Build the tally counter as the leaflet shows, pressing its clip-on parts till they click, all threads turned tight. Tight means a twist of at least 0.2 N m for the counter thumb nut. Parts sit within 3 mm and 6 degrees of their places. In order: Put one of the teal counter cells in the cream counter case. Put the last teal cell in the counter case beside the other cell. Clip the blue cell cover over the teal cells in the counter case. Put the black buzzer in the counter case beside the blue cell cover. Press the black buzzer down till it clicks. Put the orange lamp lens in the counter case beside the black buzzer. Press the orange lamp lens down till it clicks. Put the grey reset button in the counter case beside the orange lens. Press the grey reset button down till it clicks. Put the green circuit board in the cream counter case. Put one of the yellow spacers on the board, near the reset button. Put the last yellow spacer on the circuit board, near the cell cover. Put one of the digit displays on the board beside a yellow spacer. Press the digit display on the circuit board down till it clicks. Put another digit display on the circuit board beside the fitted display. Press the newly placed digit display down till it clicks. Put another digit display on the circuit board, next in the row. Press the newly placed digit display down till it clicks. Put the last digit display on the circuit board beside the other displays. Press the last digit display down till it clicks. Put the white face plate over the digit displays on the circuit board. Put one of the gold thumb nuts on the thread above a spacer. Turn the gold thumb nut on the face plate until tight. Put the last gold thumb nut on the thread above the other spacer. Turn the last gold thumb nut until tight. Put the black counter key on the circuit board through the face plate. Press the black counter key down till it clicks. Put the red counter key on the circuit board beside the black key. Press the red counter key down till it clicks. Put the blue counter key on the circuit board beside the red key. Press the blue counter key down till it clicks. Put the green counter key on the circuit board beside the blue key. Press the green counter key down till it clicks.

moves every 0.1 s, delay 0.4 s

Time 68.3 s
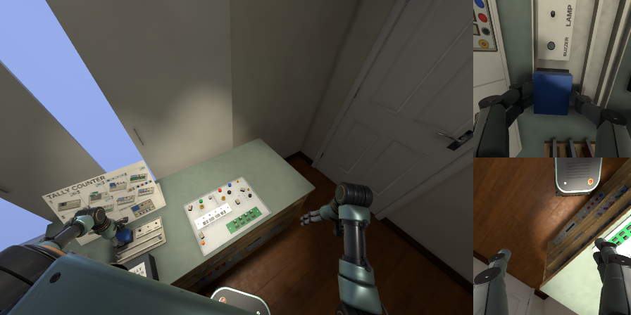C546 R586662311500600500403500523126t500425646i512574647m488574647e570630238 L357708314499600501548501412049t500533645i512467646m488467647e380602253 E514546

L501505499
L501505499
hold
hold
hold
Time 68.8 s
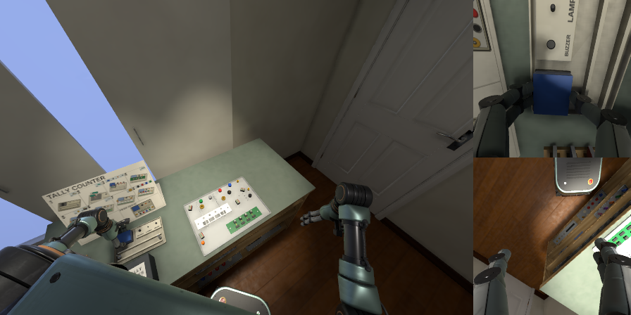C546 R586662311500600500403500523126t500425646i512574647m488574647e571630238 L357712314499600501548501412049t500533645i512467646m488467646e383605255 E514546

hold
hold
L501507499
L501511499
L501514498
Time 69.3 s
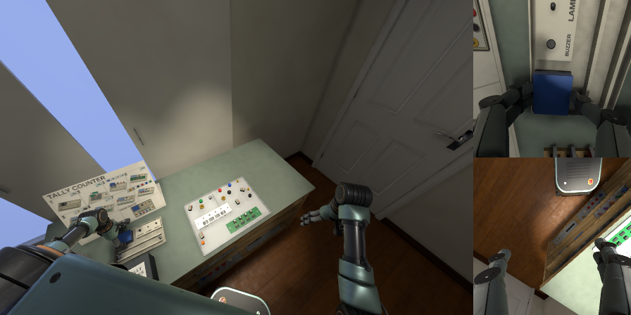C546 R586662312500600500403500523126t500425646i512574647m488574647e570630239 L357712314498600501548501412049t500533645i512467646m488467646e383606256 E514546

L501518498
hold
hold
L501512498
L501507498
L501502498
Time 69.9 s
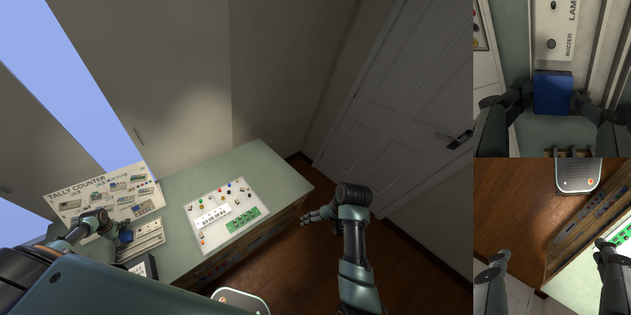C546 R585662312499600500403499523126t500425646i512574647m488574647e568630240 L355713316498600501548502412049t500534644i512468646m488468646e383607259 E514546

L502498498
L502496498
L502495498
hold
L502495499
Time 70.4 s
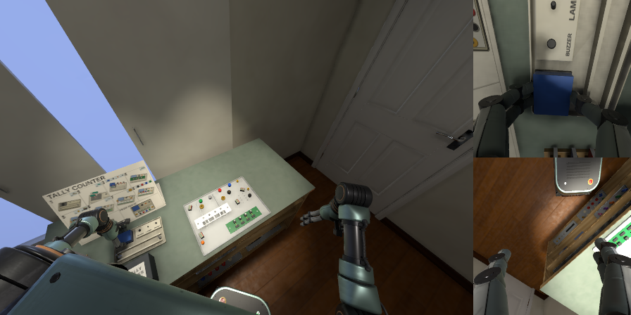C546 R586662312500600500403500523126t500425646i512574647m488574647e570630239 L357712314499600501548501412049t500534644i512467646m488467646e383606256 E514546

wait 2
L501497499t500483496i500514497m500514497
L501498499t500501500i500501500m500501500
L501499499t500501500i500499500m500499500
Lt500502500i500497500m500498500
Lt500503500i500497500m500497500
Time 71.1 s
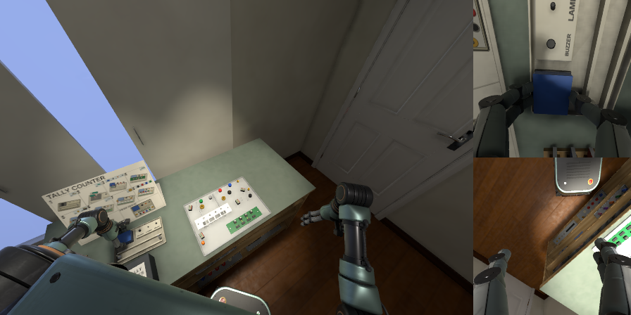C546 R587662311500600500403500523126t500425646i512574647m488574647e571630238 L358712314499600501548501412049t500533645i512466646m488466646e384605255 E514546

Lt500505500i500495500m500495500
Lt500505500i500497500
L501498499i500498500m500498500
L501496499
L500492499
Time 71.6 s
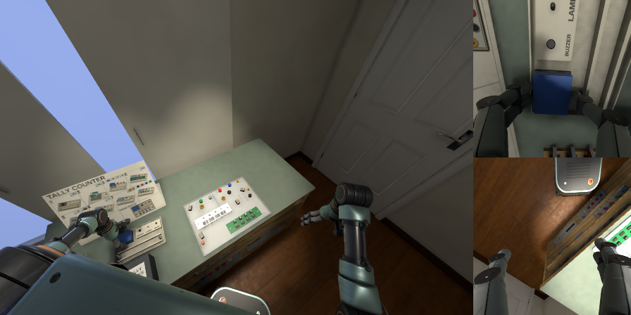C546 R586662311500600500403500523126t500425646i512574647m488574647e570630238 L357712314499600501548501412056t500536645i512463647m488463647e383605255 E514546

L500487499
L500483498
L500480498
L501479499
L501484499
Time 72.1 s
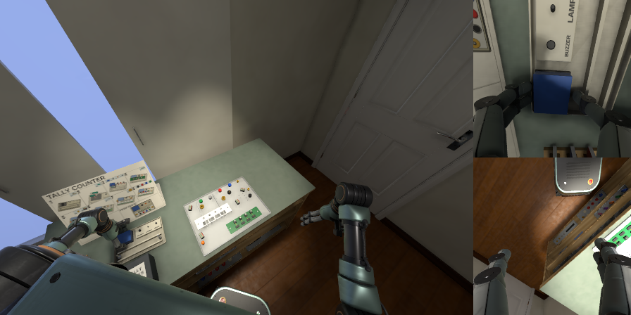C546 R586662311500600500403500523126t500425646i512574647m488574647e570630238 L357710314499600501548501412063t500541645i512461647m488460647e381603254 E514546

L501490499
L501495499
hold
hold
B501499500
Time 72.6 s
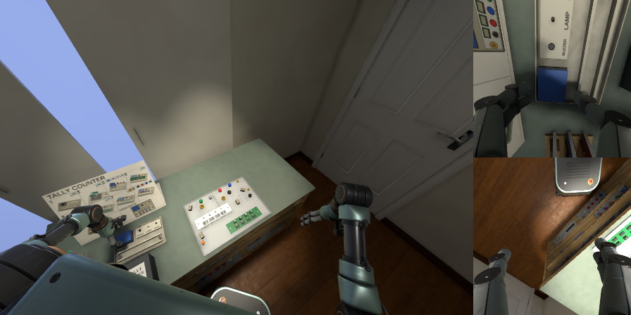C546 R586662311500600500403500523126t500425646i512574647m488574647e571630238 L357702314498600501548501412063t500541645i512461647m488460647e376595252 E514546

B506494500
B516484500
B528472501
B537463501
B542459501
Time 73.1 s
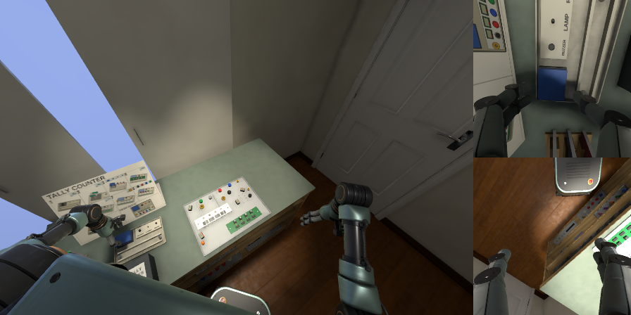C546 R587661312500600500403500523126t500425646i512574647m488574647e571630239 L358701314499600501548501412063t500541645i512461647m488460647e376595252 E514546

B541459501
B537463501
B528472501
B518482500
hold
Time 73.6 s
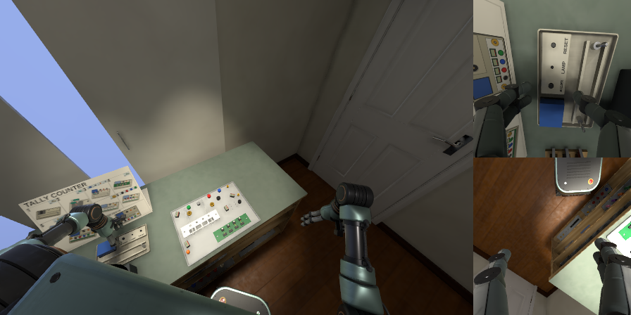C546 R586662311500600500403500523126t500425646i512574647m488574647e570630238 L357701314498600501548501412063t500541645i512461647m488460647e374595251 E514546

hold
hold
hold
hold
hold
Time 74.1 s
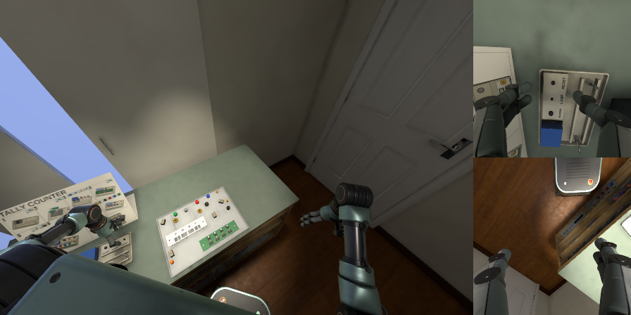C546 R585662311500600500403500523126t500425646i512574647m488574647e569630237 L356701313498600501548501412063t500541645i512461647m488460647e374595251 E514546

hold
hold
hold
hold
L508499503500501500500t500498501i500502500m500502500
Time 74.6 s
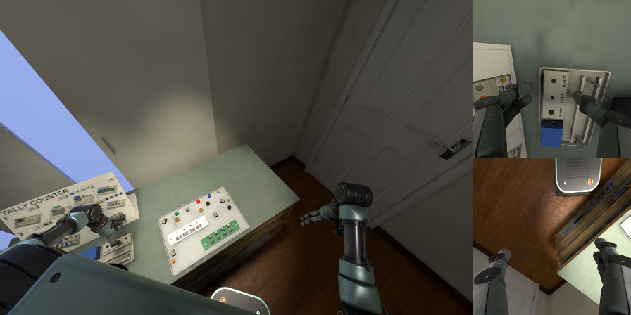C546 R586662311500600500403500523126t500425646i512574647m488574647e570630238 L357701314499600501548501412063t500541645i512461647m488460647e375595252 E514546

L519500508500503500500t500490501i500510500m500510500
L534501516500505500500t500488500i500512500m500512500
L546502522500507500500t500488500i500512500m500512500
L553502525500508500500t500496499i500503499m500503499
L557503526500509500500t500486497i500510498m500510498
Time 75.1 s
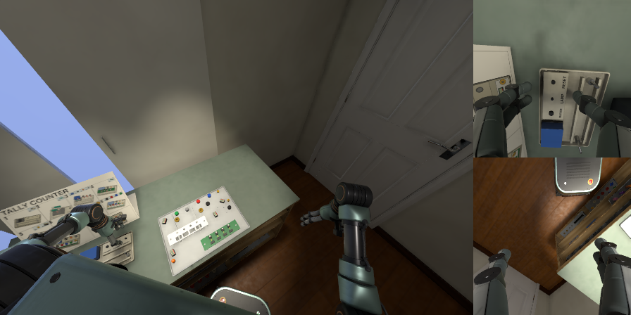C546 R586662312500600500403500523126t500425646i512574647m488574647e571630238 L360702316499600501546501411058t500538646i512463647m488463647e377597252 E514546

L557503526500508500500t500498500i500502500m500502500
L556503527500508500500t500488497i500510498m500510498
L555503527500508500500t500502501i500500501m500500501
L556503526500508500500t500493498i500505499m500506499
L557503526500508500500t500505502i500497501m500498501
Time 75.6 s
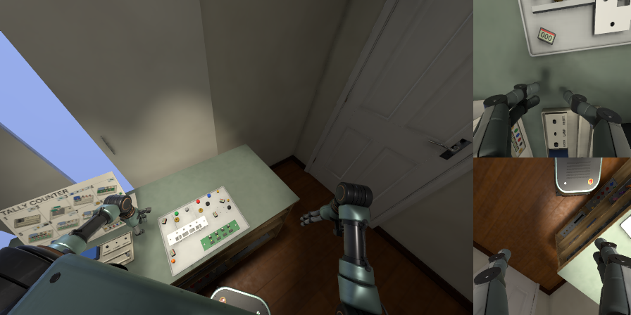C546 R586662311500600500403500523126t500425646i512574647m488574647e570630238 L386704329499600500534501406028t500522644i512477646m488476646e389611256 E514546

L557503526500508500500m500498501
L555503526500508499500i500497501
L557503527500508499500
L557503527500508500500
L556503526500509500500
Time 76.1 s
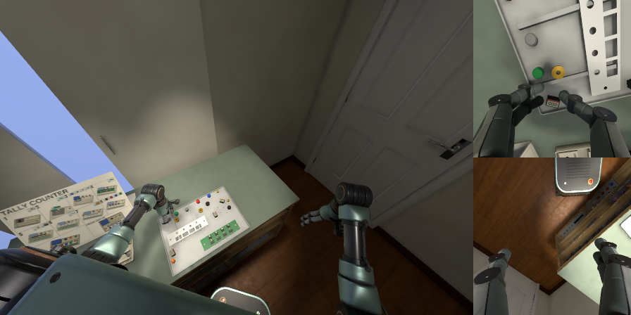C546 R586662311500600500403500523126t500425646i512574647m488574647e570630238 L415706343499600500520500402026t500522645i512478646m488478646e411624266 E514546

L549502523500509500500
L543501520501508500500
L534501516501506500500
L525501511500505500500
L516500507500504500500
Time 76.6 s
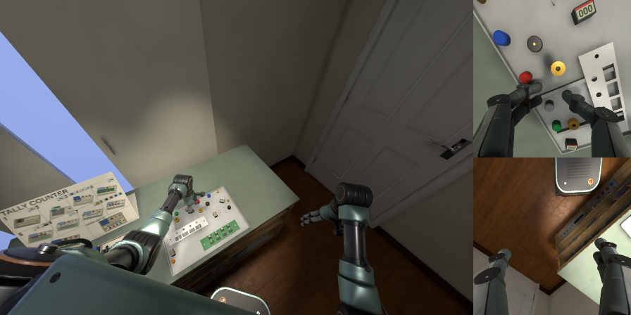C546 R586662311500600500403500523126t500425646i512574647m488574647e570630238 L443708357500600499505500400030t500524645i512477646m488477647e434625281 E514546

L509500504
L504499501
hold
hold
hold
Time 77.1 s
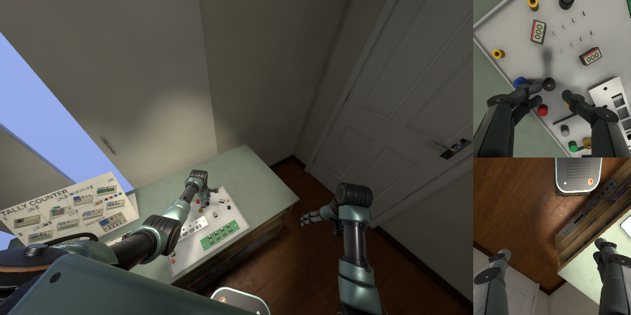C546 R586662311500600500403500523126t500425646i512574647m488574647e570630238 L455709363499600500496500400030t500524645i512477646m488477647e444621289 E514546

hold
hold
hold
L499500499
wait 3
L501502500500501499500
L501506500
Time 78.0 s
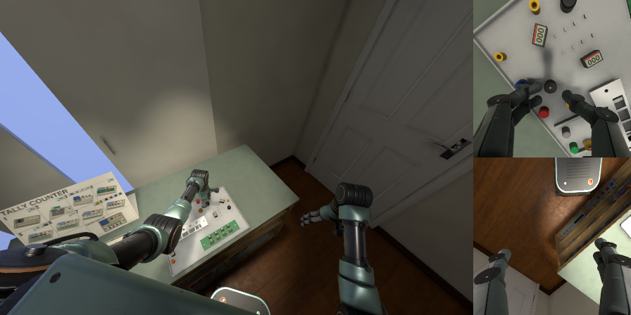C546 R586662311500600500403500523126t500425646i512574647m488574647e570630238 L455709363500600500496500400030t500524645i512477646m488477647e444621289 E514546

L501510499
L501511499
L500509499
L500506499t500496500i500504500m500504500
L500503499t500495500m500505500
L500501498t500495500i500505500m500505500
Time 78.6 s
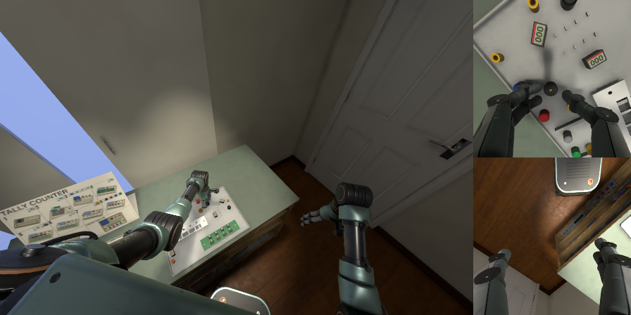C546 R586662311500600500403500523126t500425646i512574647m488574647e570630238 L456712363500600500496500400030t500524645i512477646m488477647e445619292 E514546

Lt500495500i500505500m500505500
Lt500495500i500505500m500505500
Lt500499500i500505500m500506500
Lt500496498i500503499m500504499
Lt500488495i500508497m500508497
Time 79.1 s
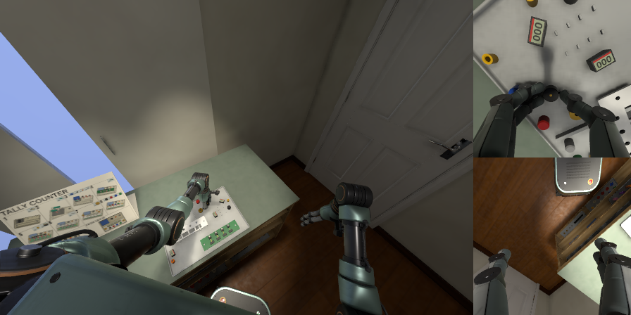C546 R586662311500600500403500523126t500425646i512574647m488574647e570630238 L456715363500600500495500400022t500520645i512480646m488481647e446618294 E514546

Lt500480491i500512494m500513494
L500496499i500513494m500514494
L500491499t500481492i500514495m500515494
L500484499
L499478498
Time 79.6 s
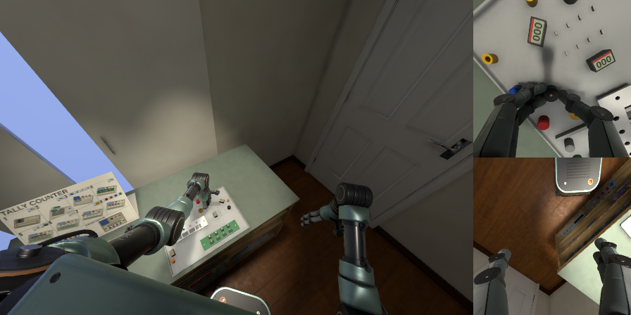C546 R586662311500600500403500523126t500425646i512574647m488574647e570630238 L456715363500600500495500400015t500517645i512484646m488484647e446618294 E514546

L499474499
L500473499
L500480499
L500487500
L499494499
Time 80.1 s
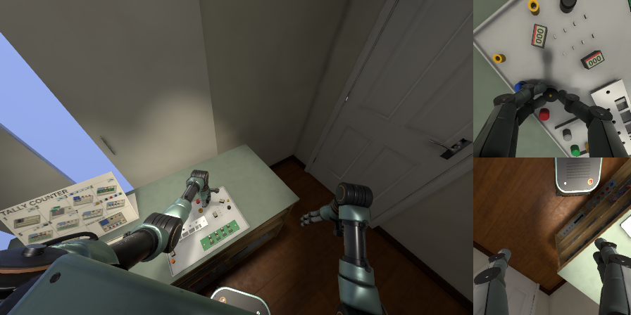C546 R586662311500600500403500523126t500425646i512574647m488574647e570630238 L456707363501600500495500400015t500516645i512484646m488484646e444621288 E514546

hold
hold
hold
hold
L492500495501501500500
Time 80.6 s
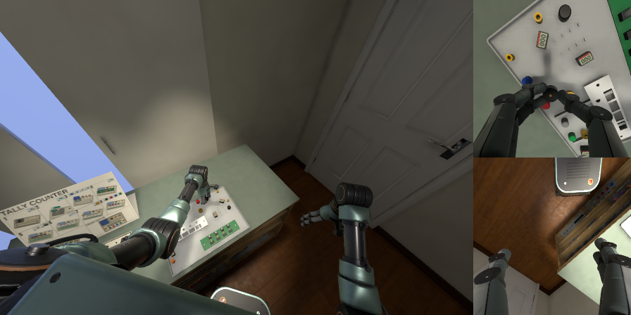C546 R586662311500600500403500523126t500425646i512574647m488574647e570630238 L456701363500600500496500400015t500516645i512484646m488484646e443623287 E514546

L482500490501503500500
L465502481501505500500
L453502475500506500500
L443503470500507500500
L442502470501507500500
L441503470501507500500
L441503470501507500500
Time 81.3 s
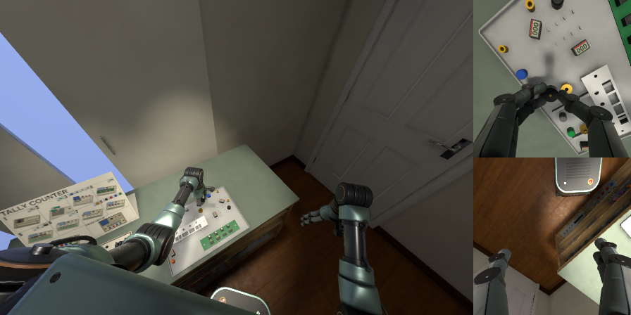C546 R586662311500600500403500523126t500425646i512574647m488574647e570630237 L446702358500600501491501400015t500516645i512484646m488484646e433626278 E514546

L440503469501507500500
L442503469501507500500
L441503469500507500500
L441503470500507499500
L440503469501507500500
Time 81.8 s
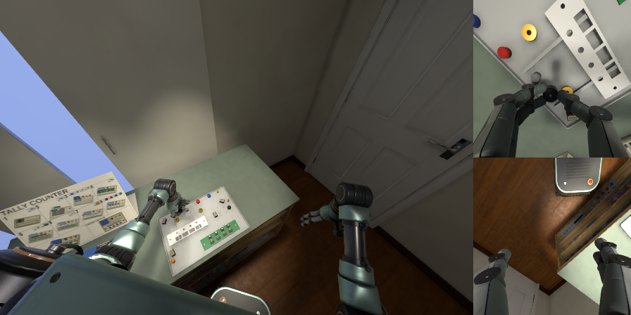C546 R586662311500600500403500523126t500425646i512574647m488574647e570630238 L416704343500600502478502402015t500516645i512484646m488484646e407623264 E514546

L443502470501506500500
L442502469501506500500
L440502469501507500500
L440503468501507500500
L443503470501507500500
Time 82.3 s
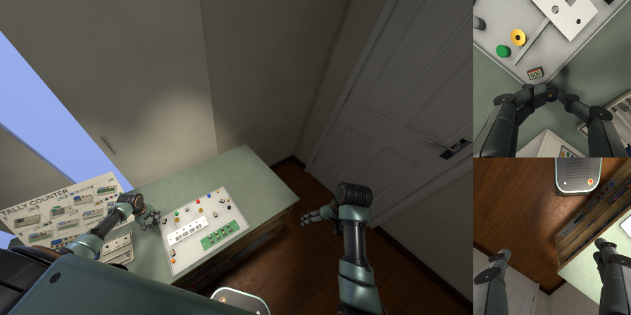C546 R586662311500600500403500523126t500425646i512574647m488574647e570630238 L386706328501600503466503406015t500516645i512484646m488484646e387609254 E514546

L448502472500507500500
L455501476500507500500
L466501481501506500500
L474501485501505501500
L483500490501504501500
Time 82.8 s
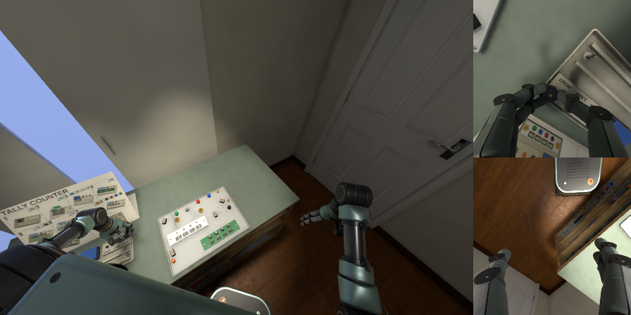C546 R586662311500600500403500523126t500425646i512574647m488574647e571630238 L358707314502600504456505410015t500516645i512484646m488484646e379600252 E514546

L490499494
L496499496500501500500
hold
hold
hold
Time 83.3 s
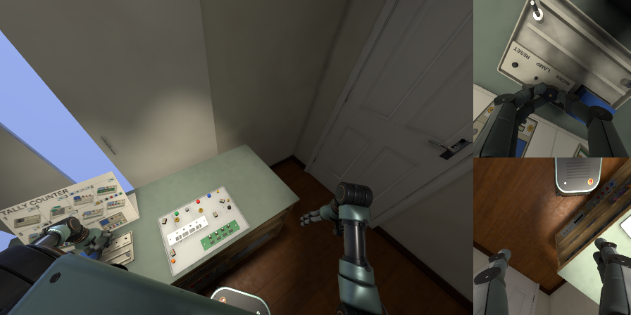C546 R586662311500600500403500523126t500425646i512574647m488574647e571630238 L341708305502600505447506415015t500516645i512484646m488484646e378599254 E514546

hold
hold
Lt500482493i500515494
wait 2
L502499499
L503500498499500500500
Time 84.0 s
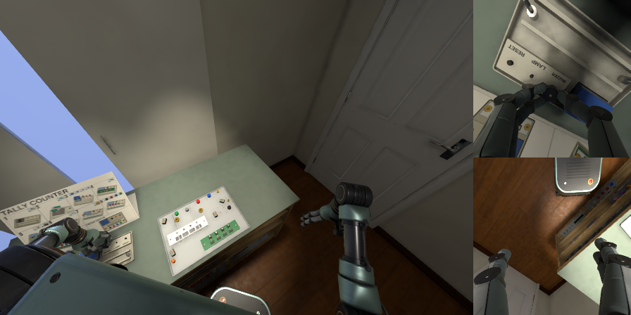C546 R586662311500600500403500523126t500425646i512574647m488574647e571630238 L340709304503600505447506415015t500516645i512484646m488484646e379599254 E514546

L503502498
L501503499
L500504499
L500505499
L501505499
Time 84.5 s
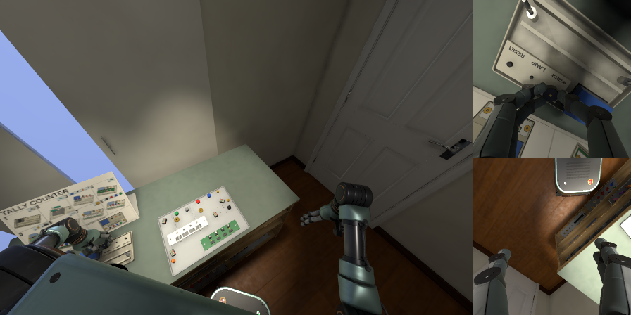C546 R586662311500600500403500523126t500425646i512574647m488574647e571630238 L341709304503600504447505415015t500516645i512484646m488484646e379600255 E514546

L501505499
hold
hold
hold
hold
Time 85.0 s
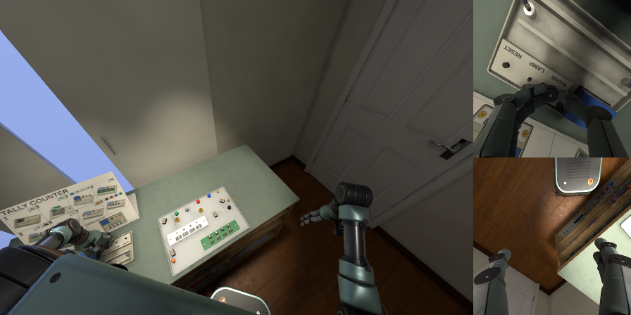C546 R586662312500600500403500523126t500425646i512574647m488574647e570630238 L340711304502600504447505415015t500516645i512484646m488484646e381603257 E514546

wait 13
L501501499t500489496i500509497m500509497
L501499499t500498500i500502500m500502500
L501499498t500501500i500499500m500499500
Lt500502500i500498500m500498500
Lt500503499i500497499m500497499
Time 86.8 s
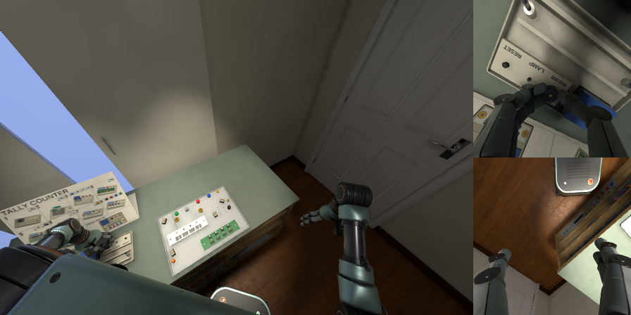C546 R586662312500600500403500523126t500425646i512574647m488574647e570630239 L340711305502600504447504415015t500516645i512484646m488484646e381603258 E514546

L501499499t500506500i500495500m500495500
L501498499t500507500i500495500m500495500
L500496499t500506500i500497500m500497500
L500494499t500503500i500499500
L501492500t500500501
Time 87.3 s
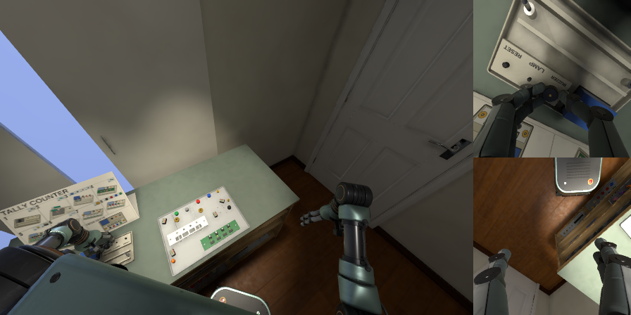C546 R586662311500600500403500523126t500425646i512574647m488574647e570630238 L340711304503600504447505415021t500519645i512481646m488481647e381602257 E514546

L504491503t500499500
L506490507499500500500t500499500
L508492510498500501500
L510496513498500501500
L508500510
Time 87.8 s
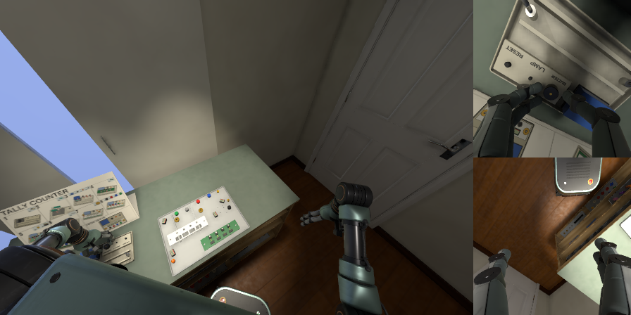C546 R586662311500600500403500523126t500425646i512574647m488574647e571630238 L341709304503600504447505415030t500525646i512477646m488477647e379600255 E514546

L505503504499500501500
L502505500
L501507499
L500511499
L500515499
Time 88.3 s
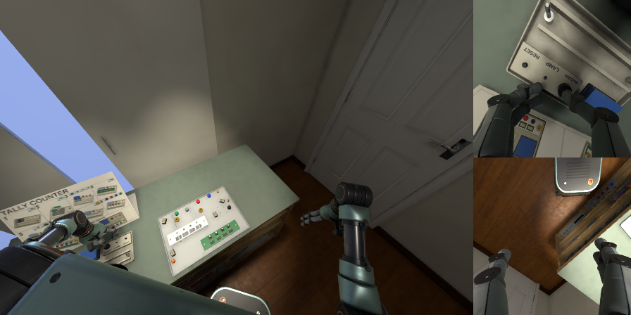C546 R586662311500600500403500523126t500425646i512574647m488574647e571630238 L344707309502600502447502415030t500524645i512477646m488477647e380600257 E514546

L501518499t500502502
L501520500
L502520500t500504504
L502519501t500506505
hold
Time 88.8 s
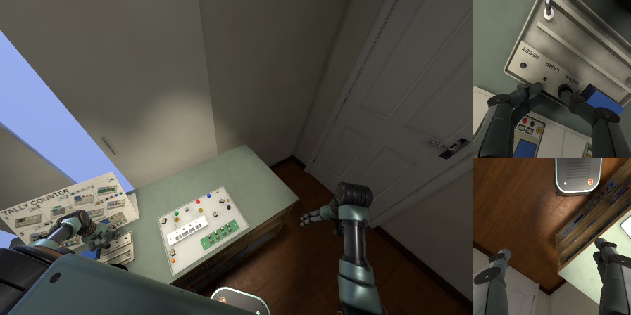C546 R585662312499600500403499523126t500425646i512574647m488574647e569630240 L342709311499600500447500415027t500521643i512477646m488477647e381604262 E514546

Lt500508506
L503518502t500509507
L503512502t500510507
L502507502t500510506
L501503501t500509505
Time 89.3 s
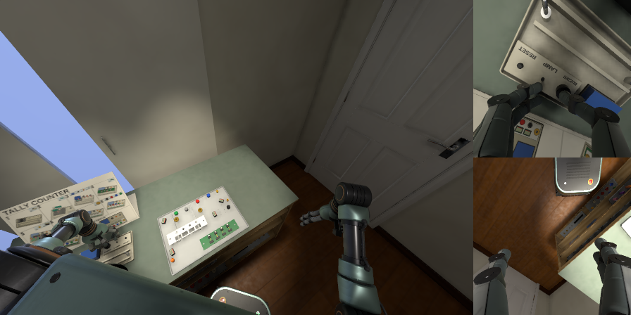C546 R585662312499600500403499523126t500425646i512574647m488574647e567630240 L341710311498600498447498415025t500519642i512477646m488477647e381605264 E514546

L501500500
L501498499t500507502
L501496498502501499500t500498500i500504500m500504500
L504491496502505499500t500491497i500502500m500502500
L511485496501511499500t500485495i500504499m500504499
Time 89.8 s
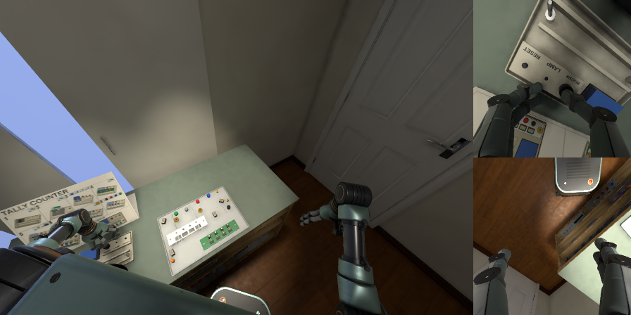C546 R586662312500600500403500523126t500425646i512574647m488574647e570630239 L343708310500600499447499415031t500525648i512477646m488477647e380602259 E514546

L529487491500519500500t500495497i500503500m500503500
L548492487500526500500t500500499
L561497483500530500500
L564498484500531500500
L565499484500531499500
